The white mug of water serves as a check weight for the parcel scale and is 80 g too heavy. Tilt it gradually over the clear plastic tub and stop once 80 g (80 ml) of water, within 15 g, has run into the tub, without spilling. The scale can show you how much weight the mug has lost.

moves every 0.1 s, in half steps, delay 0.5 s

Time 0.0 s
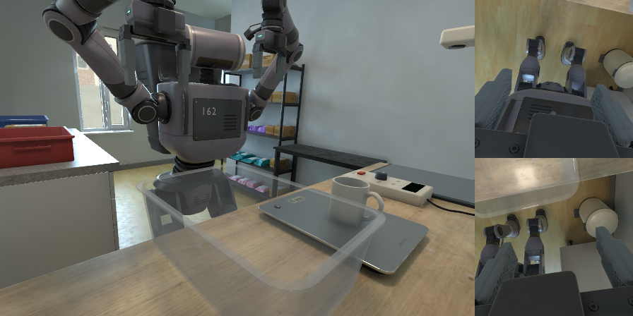C513 R463493372501600500423500437094e402456407 L526481450500600501423500436094e554446514

hold
R496502501
R489506504500498500500
R476512510498496498500
R463518514498494498500
R448526519498492498500
R435534525498490498500
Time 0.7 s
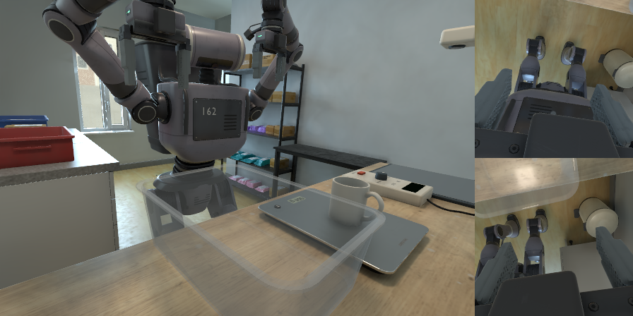C513 R462493372500600500423500437094e401456407 L526481450500600501423500436094e554446514

R422538529498488498500
R413542532496488497500
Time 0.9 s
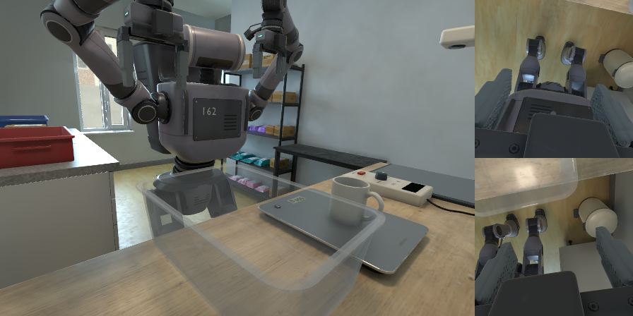C513 R460494373501600499424500436094e398457408 L526481450500600501423500436094e554446514

R418542530496488497500e421590513
R428536528498488498500e440594508
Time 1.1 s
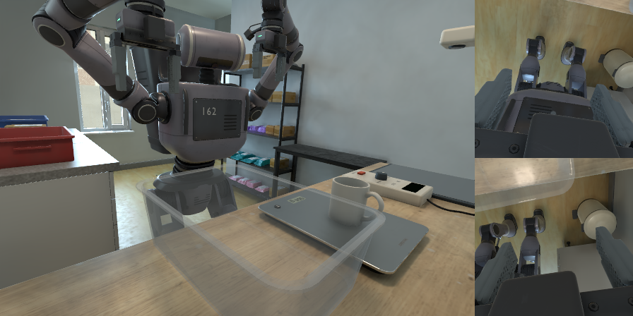C513 R454497375502600498425501433094e391461408 L526481450500600501423500436094e554446514

R437532526500490500500e457598501
R450526520500492500500e473576503
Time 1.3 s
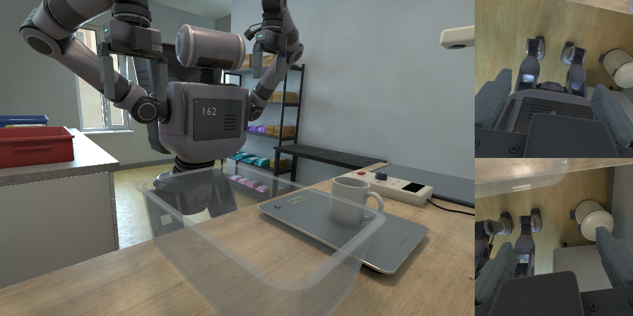C513 R446501379504600498429501430094e381468409 L526481450500600501423500436094e554446514

R469516513e482538509
R478510510500498502500e483516515
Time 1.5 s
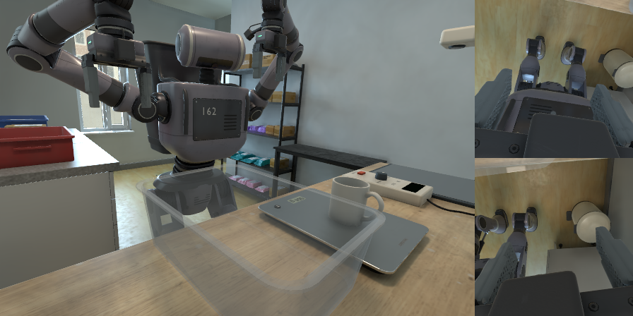C513 R436506382505600496432501427094e372478411 L526481450500600501423500436094e554446514

R480510509498496502500e482506521
R480512509498496500500e481498527
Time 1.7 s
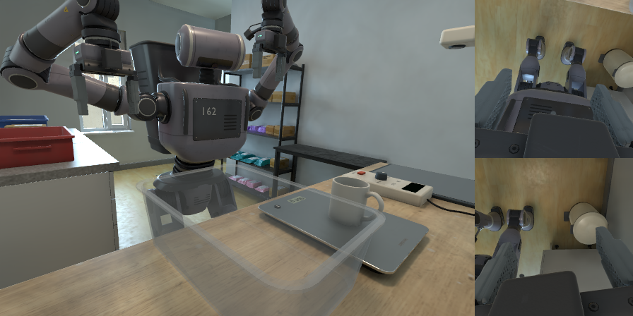C513 R429510385507600495435501424094e367490411 L526481450500600501423500436094e554446514

R480512509500498500500e478488535
R480512509500496500500e477482541
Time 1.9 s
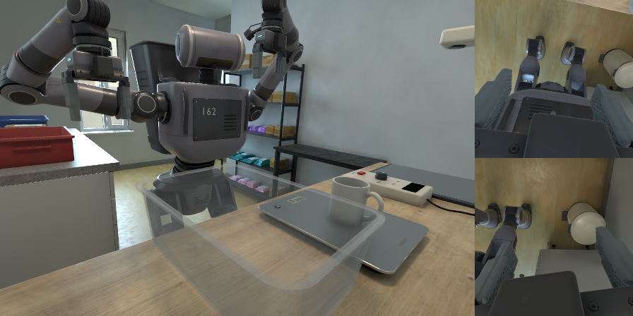C513 R426512386507600495437501423094e365495411 L526481450500600501423500436094e554446514

R483516513498496498500
R491522517497496495500
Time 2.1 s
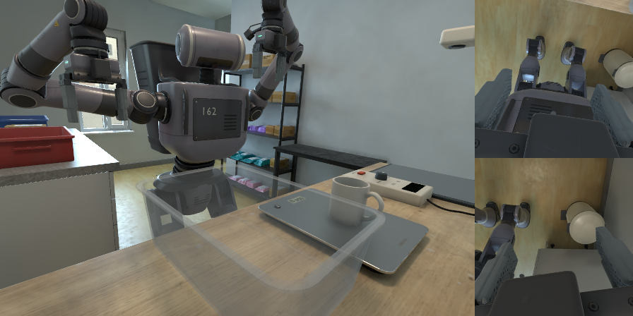C513 R424513387507600494438500422094e363496414 L526481450500600501423500436094e554446514

R511522516497498495500
R540516513497500495500
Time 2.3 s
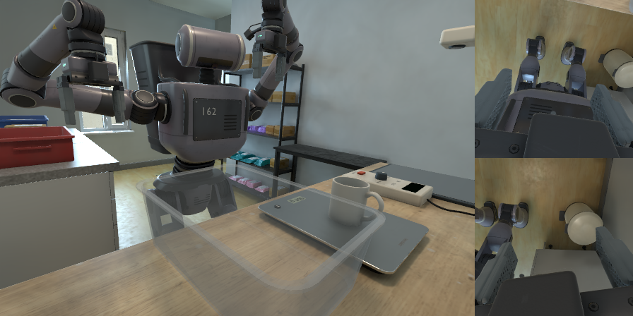C513 R422514388507600494438500421094e361495418 L526481450500600501423500436094e554446514

R552510507496502497500
R544504504496502497500
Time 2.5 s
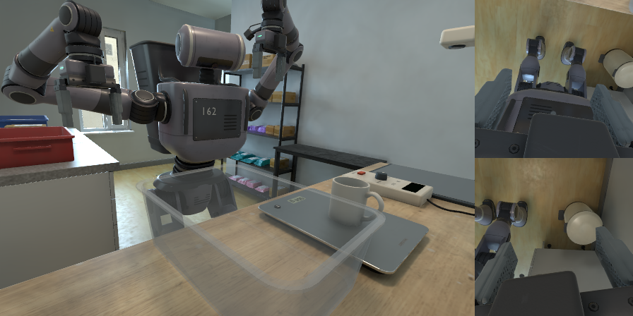C513 R420516389508599494440500420094e358492423 L526481450500600501423500436094e554446514

R536502500496502497500
R536500500498502498500
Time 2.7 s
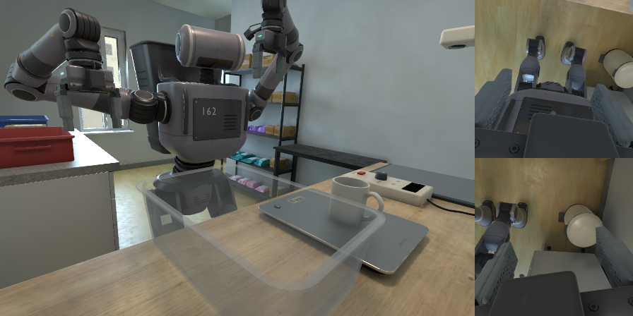C513 R421518391510599492441500420094e356492426 L526481450500600501423500436094e554446514

R536500500498504498500
R537502498498504498500e549550441 Le500500502
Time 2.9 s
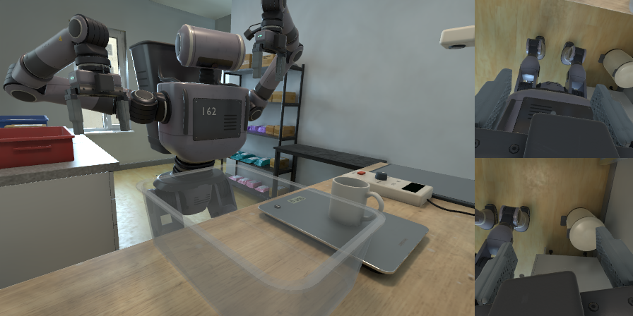C513 R426520392511599491440499420094e358494421 L526481450500600501423500436094e554446514

R545502500498502498500e549526452 Le500500502
R559498500496504497500e557510451 Le500500500
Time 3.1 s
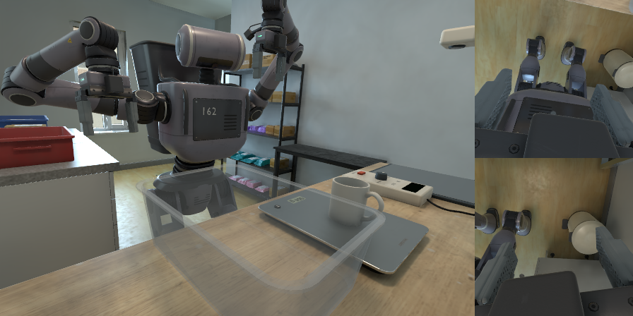C513 R430520392512599489440499420094e361497416 L526481450500600501423500436094e554446514

R565500501496504497500e561506450
R573500500497504495500e567500453
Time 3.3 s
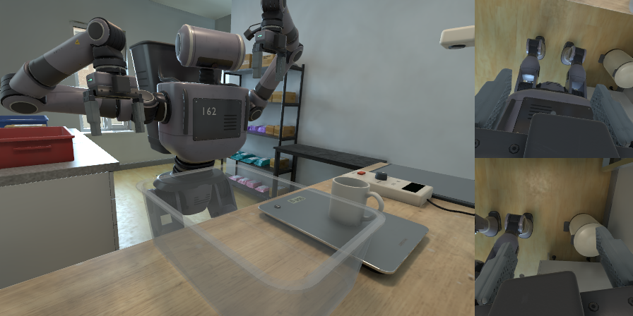C513 R435520393513599489438499421094e367503408 L526481450500600501423500436094e554446514

R589502501495506495500e581494451
R605502502495508495500e591482457 Le502498500
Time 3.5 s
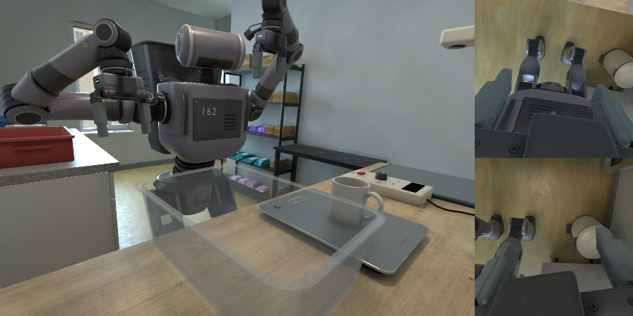C513 R439520392514598488438499422094e372507403 L526481450500600501423500436094e554446514

R611502501495508493500e589468467
R609500501493506493500e581462475
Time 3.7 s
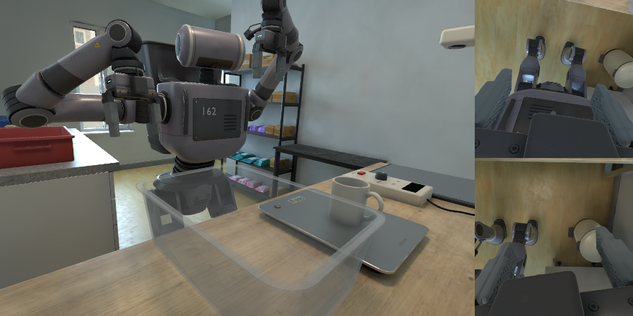C513 R446520392514598486436498423094e379507397 L526481450500600501423500436094e554446514

R609500501493506493500e580456483
R609500501495508493500e577450491
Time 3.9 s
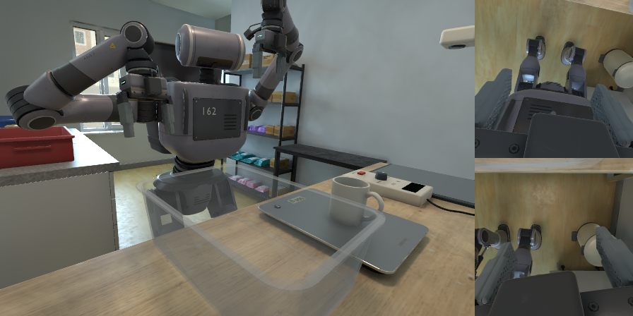C513 R456520393515598484434498425094e389507391 L526481450500600501423500436094e554445514

R609500501495508493500e584458496
R609500501493506493500e591478499
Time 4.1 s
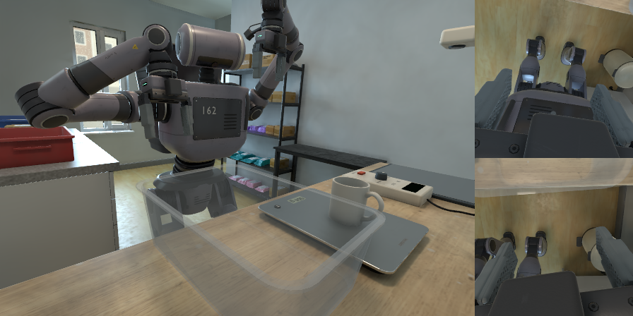C513 R469520393517597482432498427094e399503387 L526481450500600501423500436094e554445514

R609502501493506491500e594486506
R609504501495508491500
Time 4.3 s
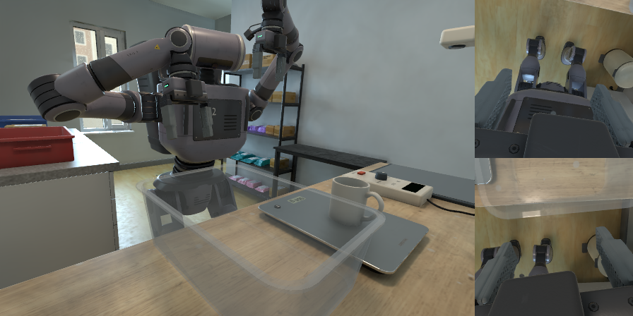C513 R481520393518596479430498429094e408498385 L526481450500600501423500436094e554446514

R609508501495508493500
R609514501495506493500
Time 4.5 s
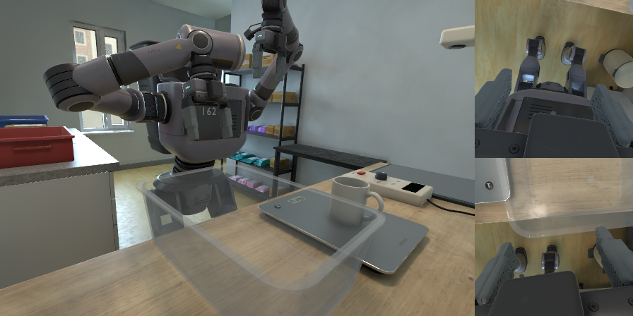C513 R493520393519595477428498431094e418493385 L526481450500600501423500436094e554445514

R608518500495506493500
R606524498495506493500
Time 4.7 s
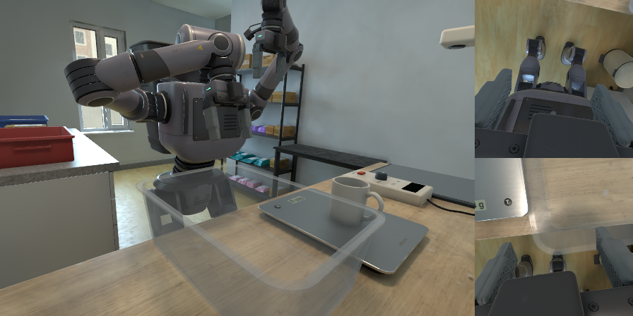C513 R505521393521594473426498433094e429491386 L526481450500600501423500436094e554446514

R606528500495506493500
R602532499495506493500
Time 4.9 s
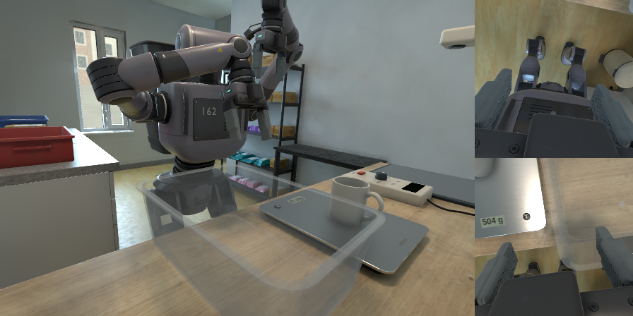C513 R517521393522593471423498436094e440491388 L526481450500600501423500436094e554446514

R593532500495506493500
R579528499495504493500
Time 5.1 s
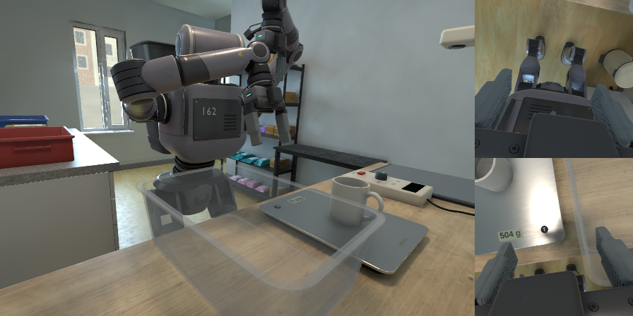C513 R529523393523592468422498438094e450491391 L526481450500600501423500436094e554446514

R565524499497504495500
R549520498499504496500
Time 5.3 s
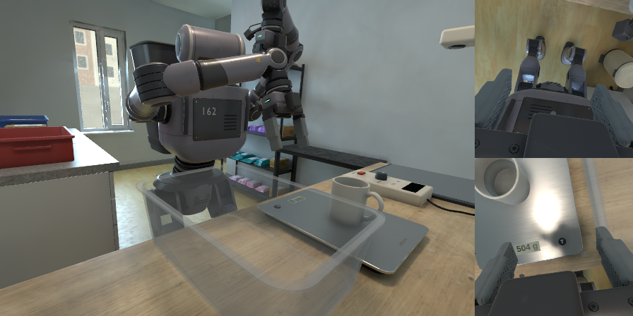C513 R541526393524591466420498440094e460492396 L526481450500600501423500436094e554446514

R533514500
R518508499
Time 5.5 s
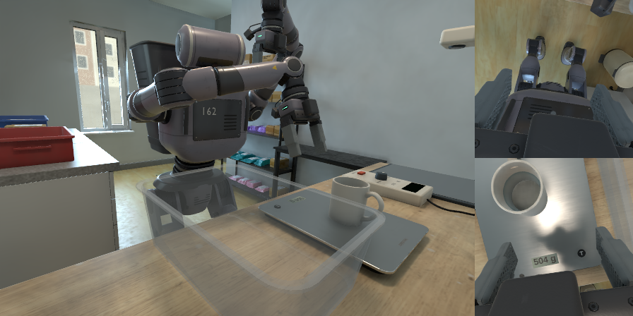C513 R552529393525590463419499442094e468494401 L526481450500600501423500436094e554446514

R508504499
hold
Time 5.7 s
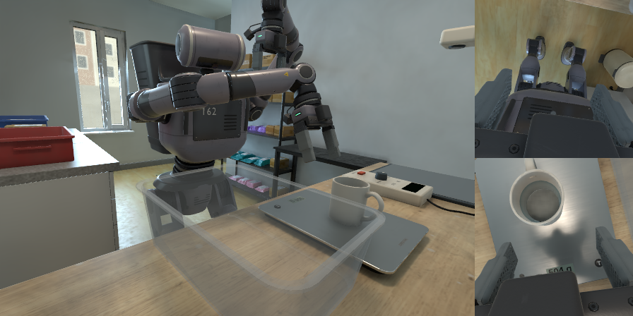C513 R559532393525589461418499443094e474495407 L526481450500600501423500436094e554446514

hold
R501508492496500497500
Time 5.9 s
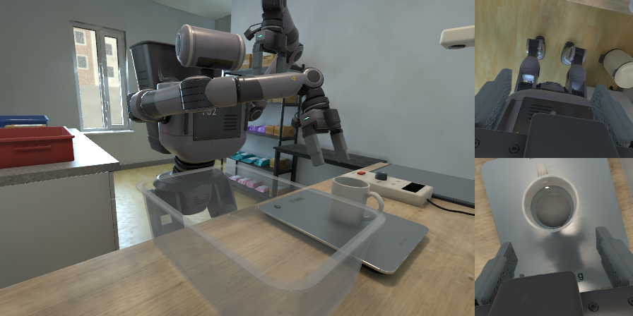C513 R563533393526588461417500444094e478496410 L526481450500600501423500436094e554446514

R503516484495500495500
R504528476489500492500
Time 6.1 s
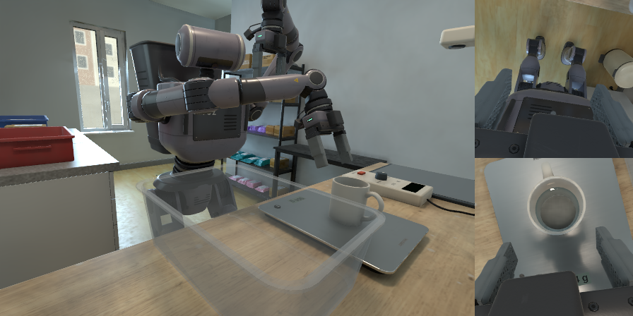C513 R564534393526588461417500444094e478496411 L526481450500600501423500436094e554446514

R507540471484500489500
R511550469480500486500
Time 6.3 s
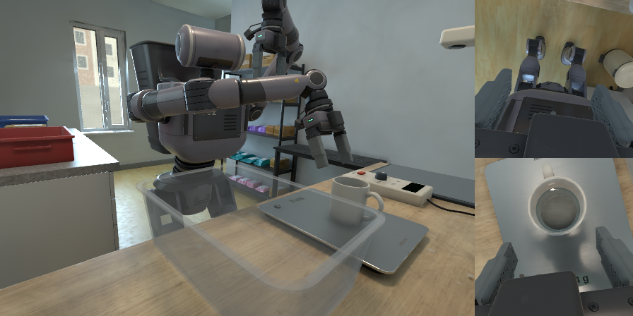C513 R564534393526588461417500444094e478496411 L526481450500600501423500436094e554446514

R515554470478500484500
R517550474480500486500
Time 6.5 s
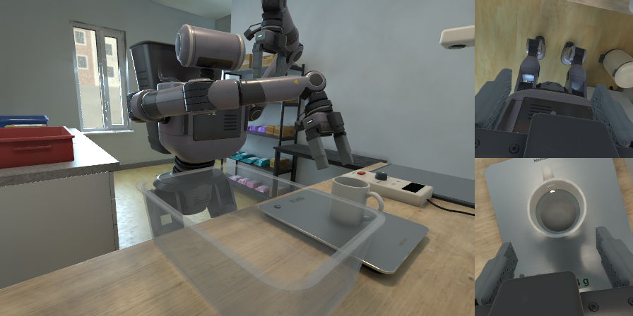C513 R564536392528587459417500444094e478497410 L526481450500600501423500436094e554446514

R516544476486500489500
R516536478491500494500
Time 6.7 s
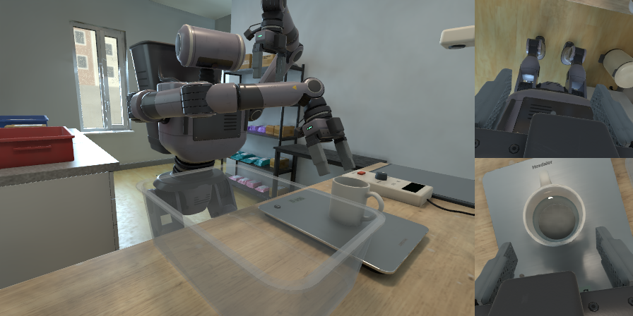C513 R565540388531583454417500444094e476500408 L526481450500600501423500436094e554446514

R514528480
R509518485
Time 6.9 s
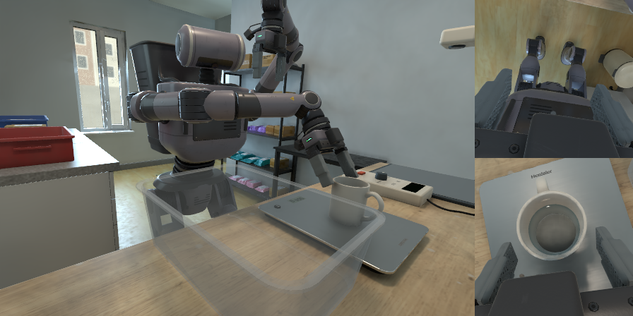C513 R567546385536577447417500444094e475504406 L526481450500600501423500436094e554446514

R506510491
R503504494
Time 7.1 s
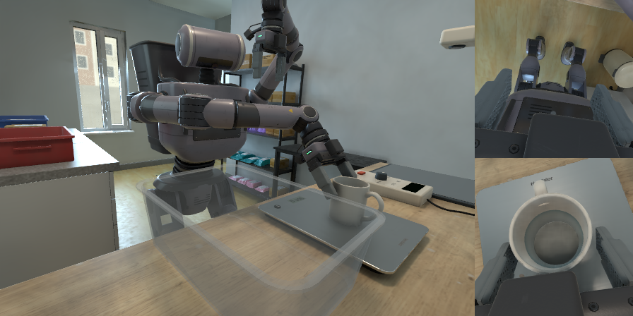C513 R569551382539572443417500444094e476508407 L526481450500600501423500436094e554446514

hold
hold
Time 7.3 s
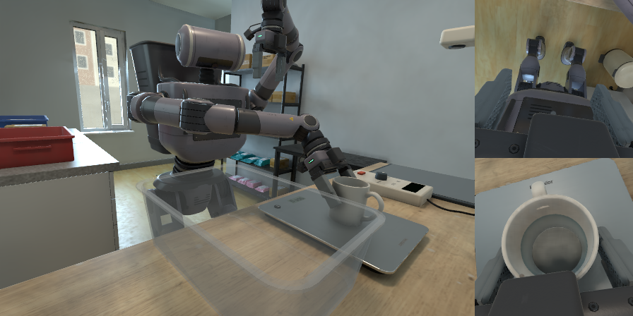C513 R570554380539571441417500444094e477510408 L526481450500600501423500436094e554446514

R500500500500500500460
R500500500500500500460
